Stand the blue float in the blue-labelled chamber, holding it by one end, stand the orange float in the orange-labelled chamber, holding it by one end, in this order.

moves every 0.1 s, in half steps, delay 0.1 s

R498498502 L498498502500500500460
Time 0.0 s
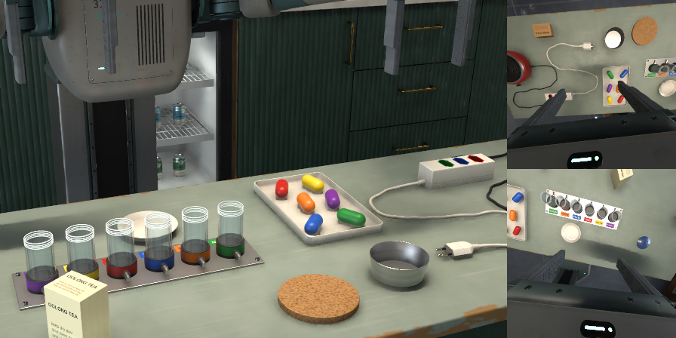C522 R429576535500600500411500455128e355546519 L572575554500600500411500455128e580544631

L486512500498506500460e501498504
L467532498494516499460e507498517
L442560496487528498460e513500528
L424580493484536499460e520524533
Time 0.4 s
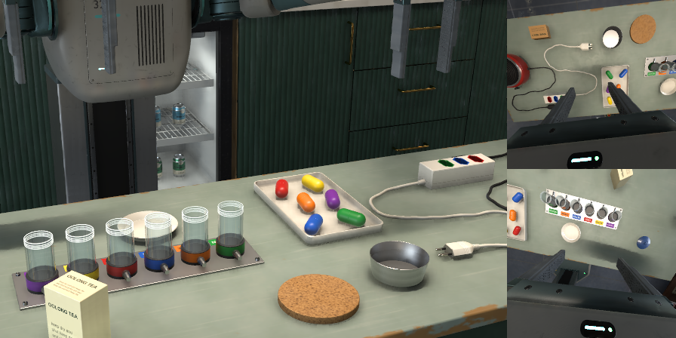C522 R429576535500600500411500455128e355547519 L568580554501600497408499461052e581543634

L412596493482542501484e519540525
L409604491480546501500
L409606491480546501500
L407606492480548501500
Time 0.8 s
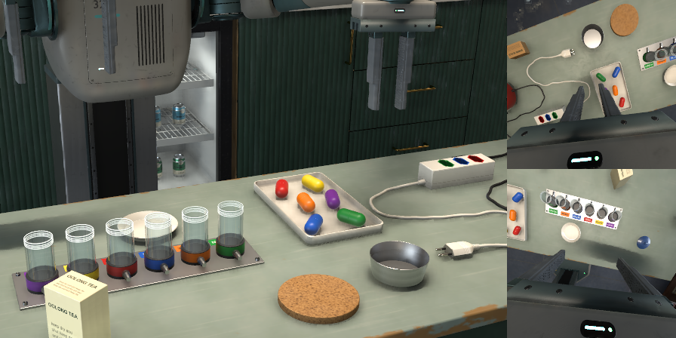C522 R429576535500600500411500455128e355547519 L554597552499599486401497486036e584551638

L409608491480546499500e511582504
L411610491478546500500
L417612492478546500500
L422614493480546501500
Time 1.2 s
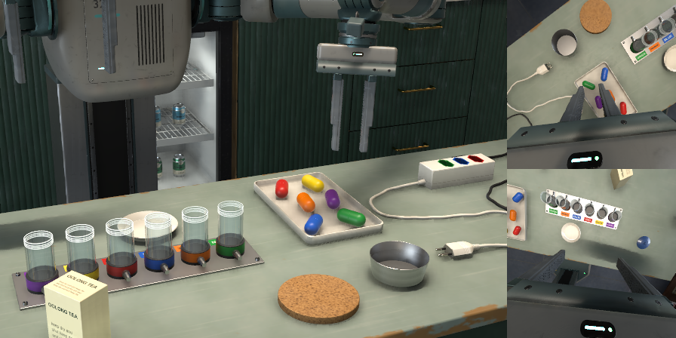C522 R429576535500600500411500455128e355546519 L539615550495597475401498513036e586564639

L436604495482542501500
L455586496486534500500
L473558499490522500500
L488530500494512501500
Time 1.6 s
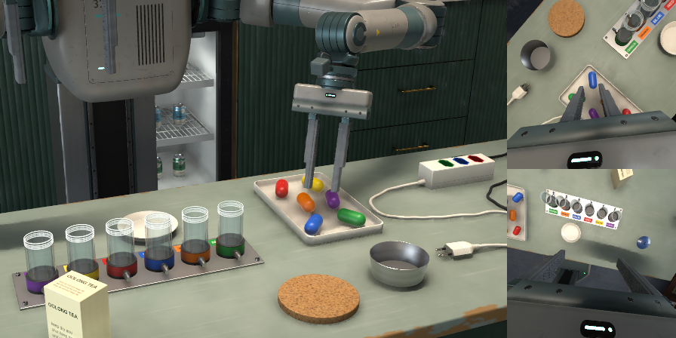C522 R429576535500600500411500455128e355546519 L531631549489594469406500533036e586574640

hold
hold
hold
hold
hold
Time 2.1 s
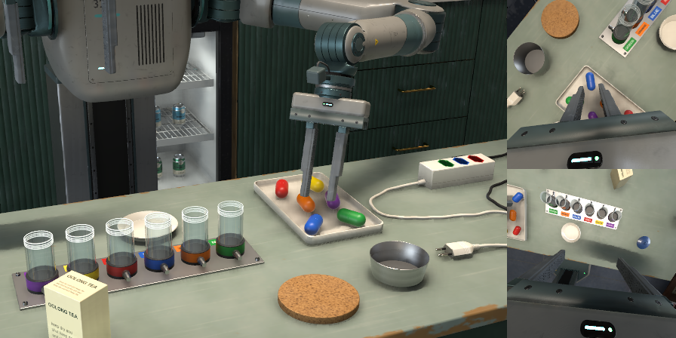C522 R429576535500600500411500455128e355546519 L530632549488594468406500535036e586575640

hold
hold
L499496504
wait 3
L498500500
L500516500
L500534500
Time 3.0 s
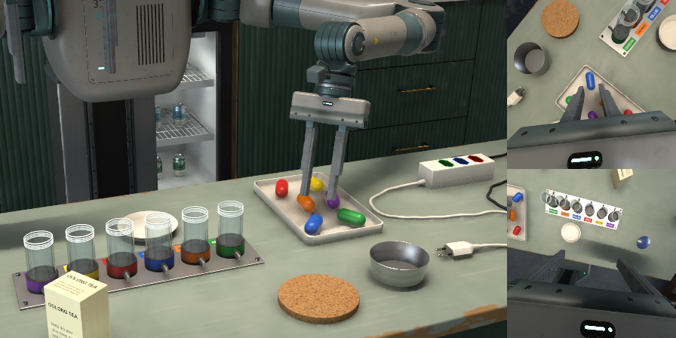C522 R429576535500600500411500455128e355546519 L530632549488594468406500535036e586576641

L500548500
L498550500e498522500
L498544500
L498534502
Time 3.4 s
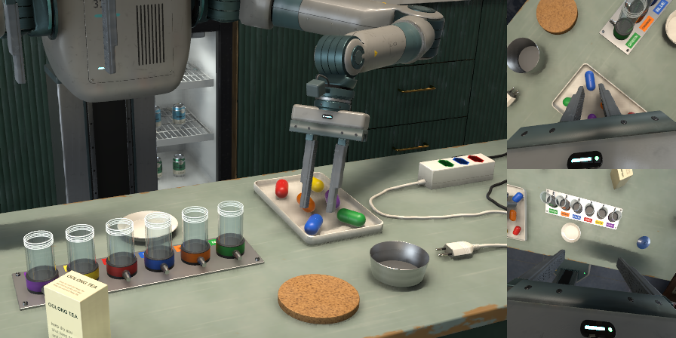C522 R429576535500600500411500455128e355547519 L530640549488594468406500535036e586579641

L500520502
L500508502
hold
hold
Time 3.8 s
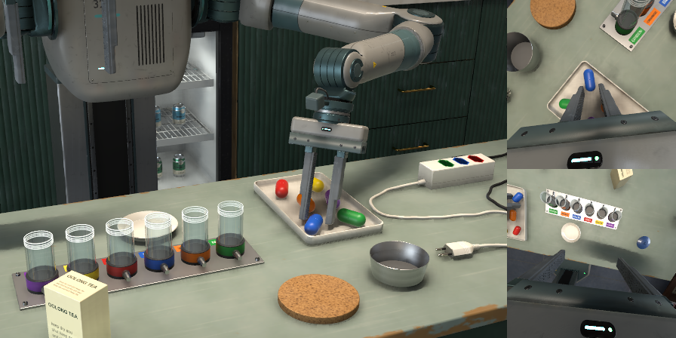C522 R429576535500600500411500455128e355547519 L530644549488594468406500535036e586581641

hold
L498498500500500500464
hold
hold
hold
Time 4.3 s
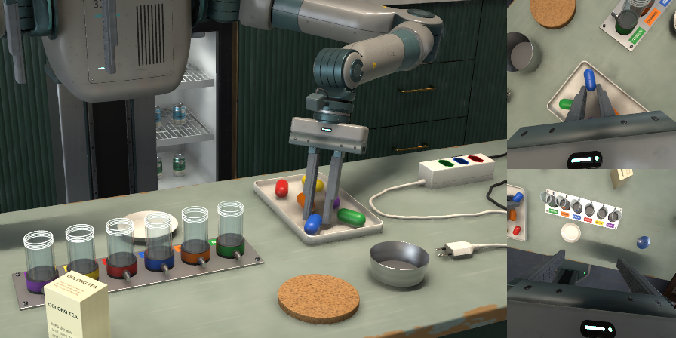C522 R429576535500600500411500455128e355547519 L530644549488594468406500535024e586581641

L498486502502496502500
L494464501507492505500
L489444498516484509500
L483436493523478514500
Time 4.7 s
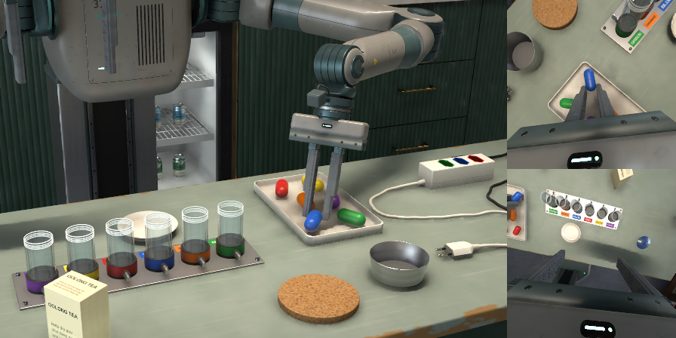C522 R429576535500600500411500455128e355547519 L530639549487595471405496531024e585578639

L476438490530474519500
L469442487532470521500
L465446484532470521500
L460448481532470521500
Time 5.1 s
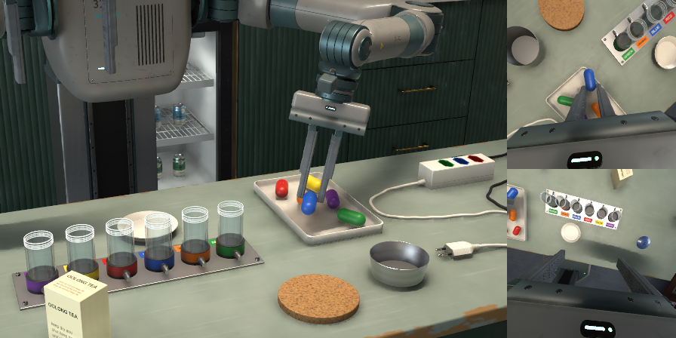C522 R429576534500600500411500455128e355546519 L525630546479597485403481513024e582574630

L458452479532470519500
L453454478532470519500
L452460478532470519500e460482434
L449462476532468521500e461484440
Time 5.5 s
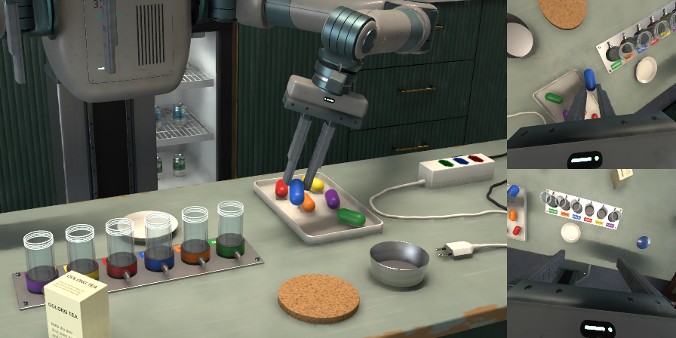C522 R429576535500600500411500455128e355546519 L518622542470595499405470492024e576570619

L449464474530468521500
L447468475530468521500
L447470473530470521500
L445472473530470521500
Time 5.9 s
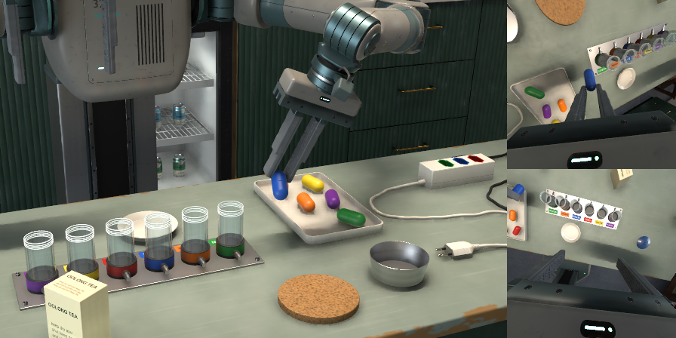C522 R429576535500600500411500455128e355546519 L509617538457590509413462469024e570569610

L445474473532470521500
L444474471532470521500
L444476471532470521500
L442478471530470521500
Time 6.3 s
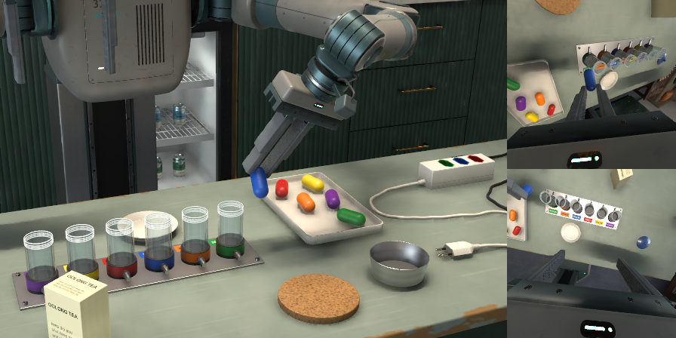C522 R429576534500600500411500455128e355546519 L500613533445582517425460447024e563570602

L442480471530468521500
L442482471530468521500
L442484471530468521500e466514469
L442484471532470521500
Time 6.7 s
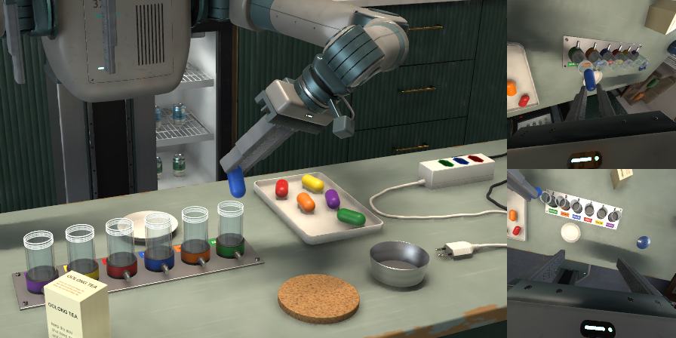C522 R429576534500600500411500455128e355546519 L491610527432571519441463428024e557573597

L442486471532470521500
L442486470532468521500
L442490470530468521500
L442490470530468521500
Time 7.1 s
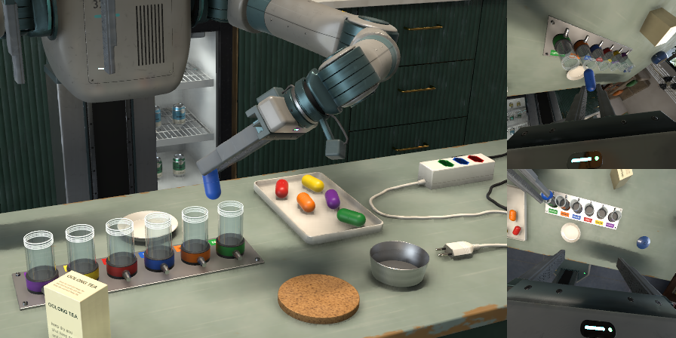C522 R429576534500600500411500455128e355546519 L481608522421558519459473413024e552576593

L442492470530468521500
L442494471530468521500
L442498471530470521500
L442504471530470521500
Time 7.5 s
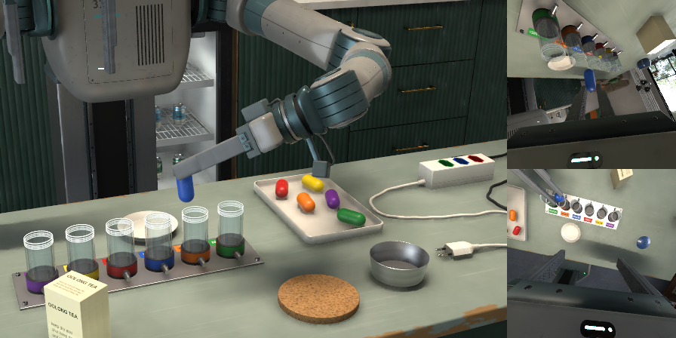C522 R429576534500600500411500455128e355546519 L471607516412546513479485403024e549582591

L449508474528472520500
L462512482523476516500e492534501
L478510490516484511500
L491508497
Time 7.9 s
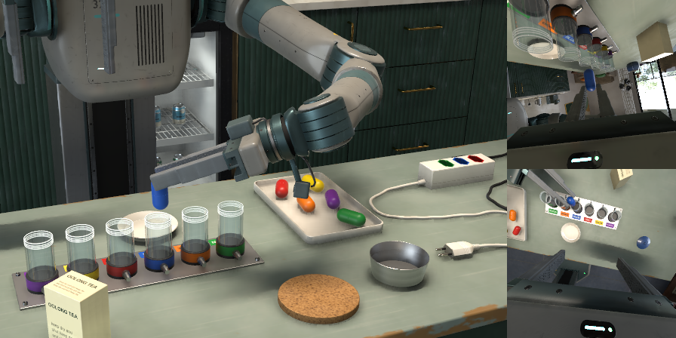C522 R429576534500600500411500455128e355546519 L464609512407535506493499400024e547588591

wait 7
L501498504
hold
hold
L501516504
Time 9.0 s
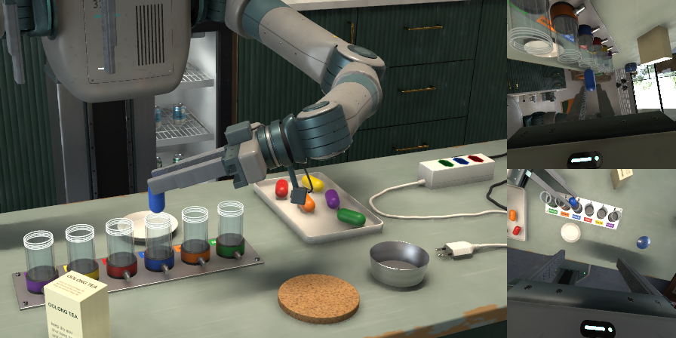C522 R429576534500600500411500455128e355546519 L464610512406534505494500400024e547589592

L501534504
L501550504
L500552502
L500544502
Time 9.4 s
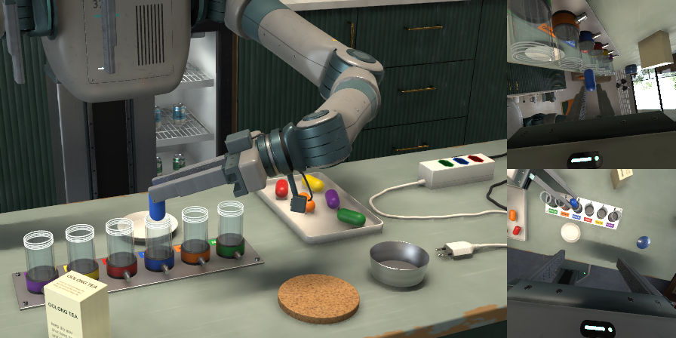C522 R429576534500600500411500455128e355546519 L464616512406534505494500400024e546593592

L500534502
L501520504
hold
hold
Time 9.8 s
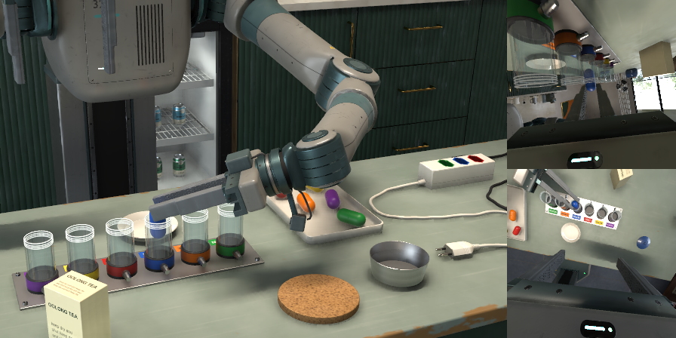C522 R429576534500600500411500455128e355546519 L464622512406534505494500400024e545595592

hold
L499498504500500500512
hold
hold
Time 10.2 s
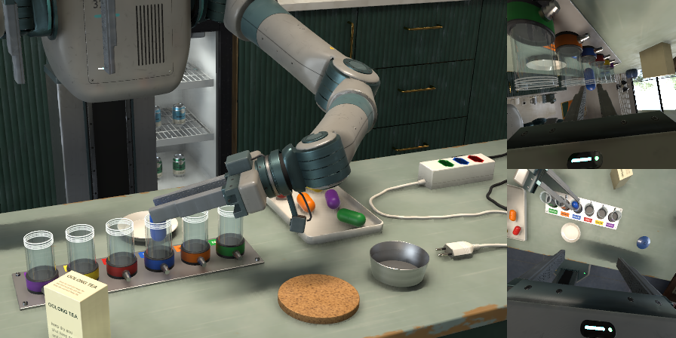C522 R429576534500600500411500455128e355546519 L464622512406534505494500400036e545595592

L500498502
L503496504
L515486514497506496500
L531474525492514491500
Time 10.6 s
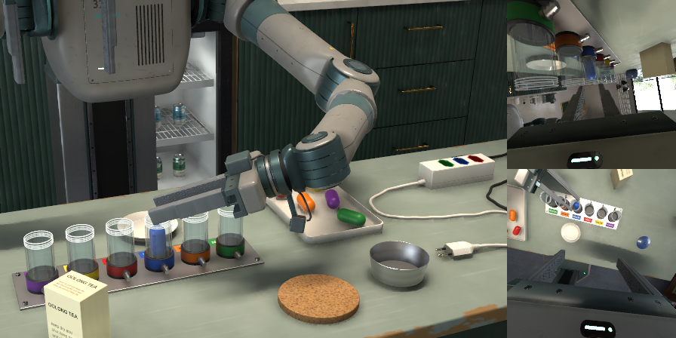C522 R429576534500600500411500455128e355546519 L464621513406535506494500400036e546595592

L549470538487524486500e511452494
L561476548484530480500
L568486555484534478500
L573492558482536479500
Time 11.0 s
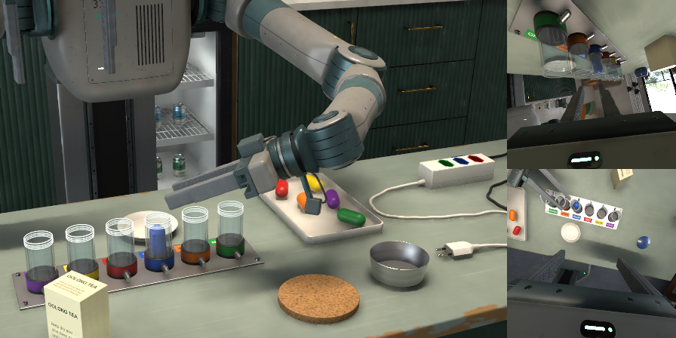C522 R429576534500600500411500455128e355546519 L473618520412544516479493403036e549587593

L573496558482538479500
L573500558482538477500
L573502558482538477500e515456504
L573504558482538477500
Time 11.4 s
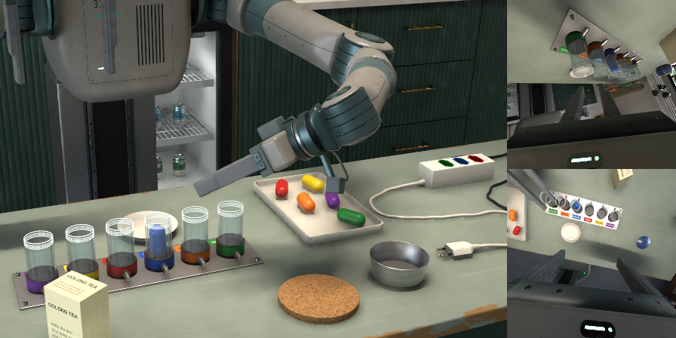C522 R429576534500600500411500455128e355546519 L485618529423557528457487410036e552581594

L573504558482538477500
L575506556484538476500
L575508556484536476500
L573510556482536477500
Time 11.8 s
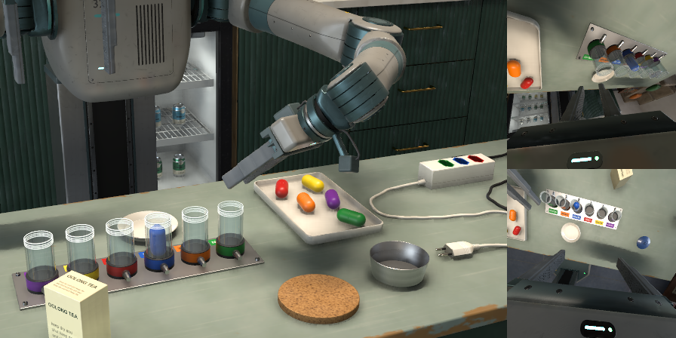C522 R429576534500600500411500455128e355546519 L497619538439570537438486423036e557575597

L573512556482536477500
L571514557482538477500
L571516557482538477500e531468529
L570518555482538477500e534454535
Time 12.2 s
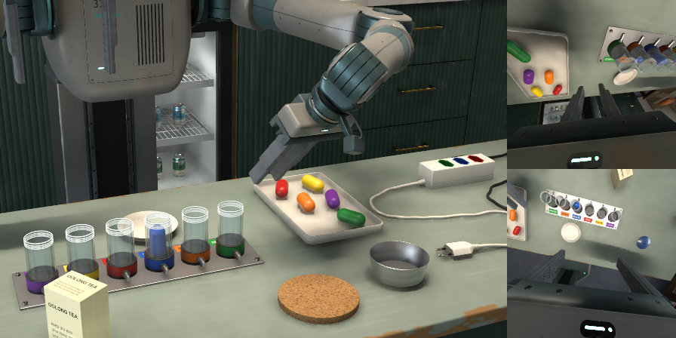C522 R429576535500600500411500455128e355546519 L509622547457581539421487440036e563571602

L572520554482536477500e534456535
L570524555484536476500e533470537
L568532553484536476500e533486541
L563536548484536478500e532496541
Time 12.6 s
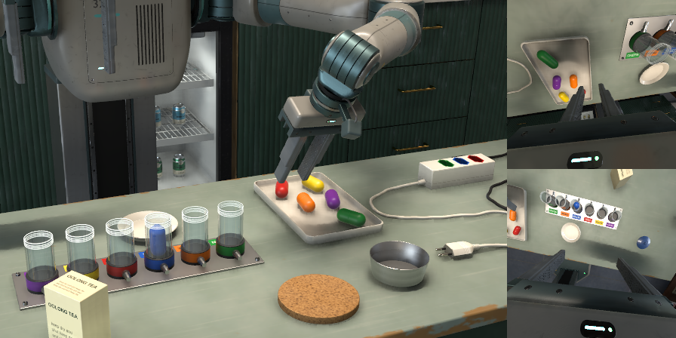C522 R429576535500600500411500455128e355546519 L520625555474589538410493456036e568566608

L549538538485530482500e524500530
L533534525489524486500
L515522514
L505510505
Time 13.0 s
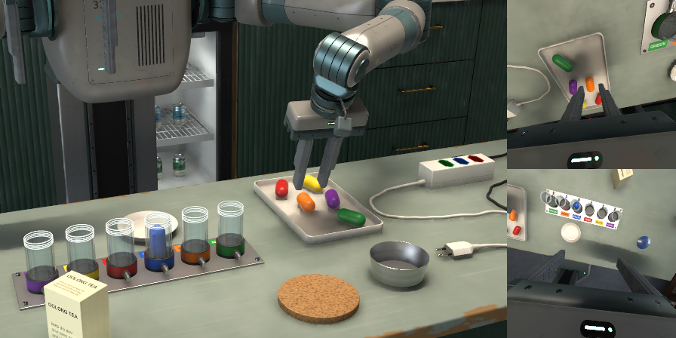C522 R429576535500600500411500455128e355547519 L528632561491594534404500473036e573565614

hold
hold
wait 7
L498516500498502500500
L498534500
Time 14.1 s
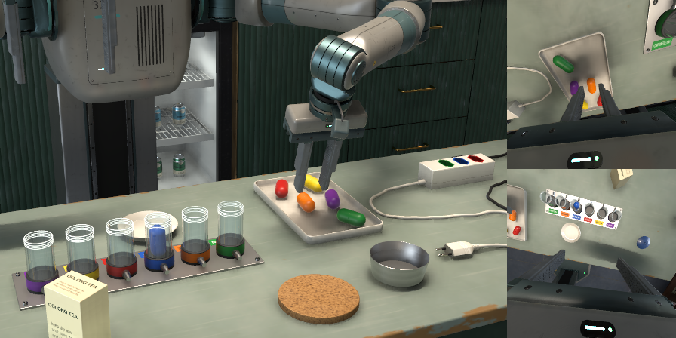C522 R429576535500600500411500455128e355547519 L528632561491594534404500474036e573565614

L500550500
L500552502
L500544502
L500534502
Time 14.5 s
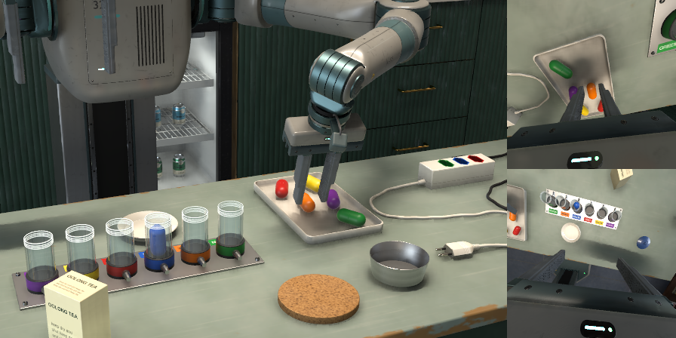C522 R429576534500600500411500455128e355547519 L528640560491594533403500475036e572570614

L498520502
hold
hold
hold
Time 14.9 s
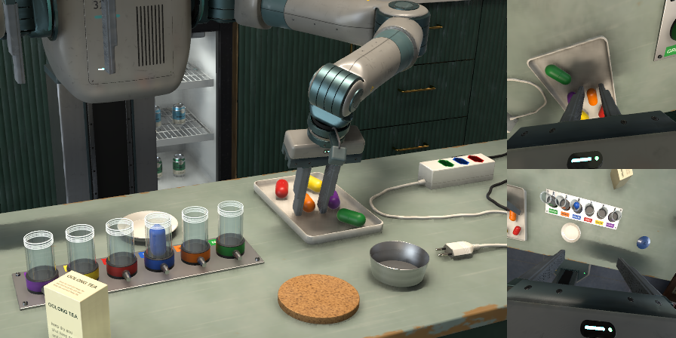C522 R429576535500600500411500455128e355547519 L528644560491594533403500475036e572572614

L500498502500500500464
hold
hold
hold
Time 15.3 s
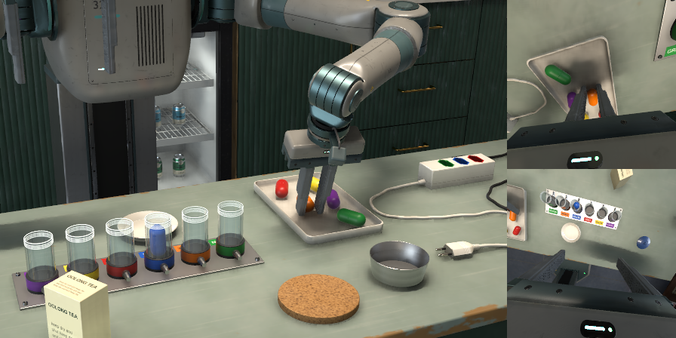C522 R429576535500600500411500455128e355547519 L528644560491594533403500475024e572572614

L500494502498500500500
L496474499492504501500
L493452495482506503500
L484434491472512505500
L479430483463514507500
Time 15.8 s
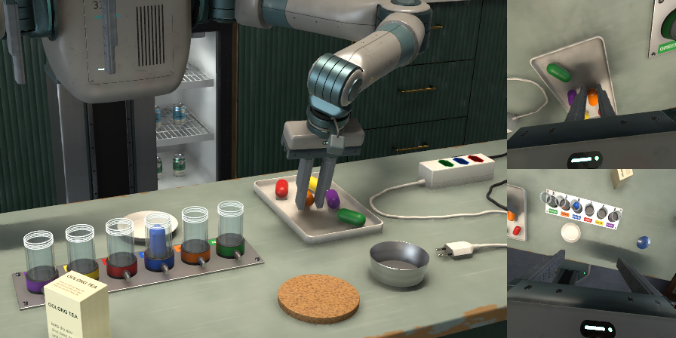C522 R429576534500600500411500455128e355547519 L527638559491596526403497478024e574569617

L470432477459518507500e522468535
L465436472455518508500
L460440466455518508500
L455446463455518508500
